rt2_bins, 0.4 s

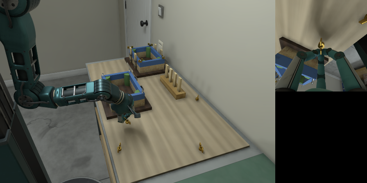R 363 4 77, 8 30 -95, -100 8 -6, 0, tips 0 -8 152, 7 4 152, -3 2 151. Base. Camera 202 -697 709, 26 79 -56, 95 -32 -2

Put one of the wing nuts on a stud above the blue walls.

0 133 140 148 122 117 149 224 128 128 128 128 128 128 128 128 128 128 128 128
